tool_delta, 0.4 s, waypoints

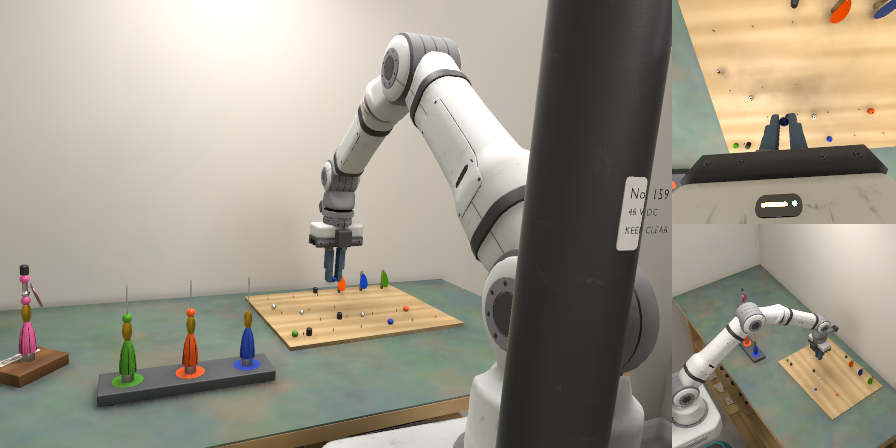R 10 276 1028, -1 100 4, 90 -1 44, 12. Base. Camera 376, 1 15 99, 100 -6 0

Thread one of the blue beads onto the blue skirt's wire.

R440425463500499500488 B500500500
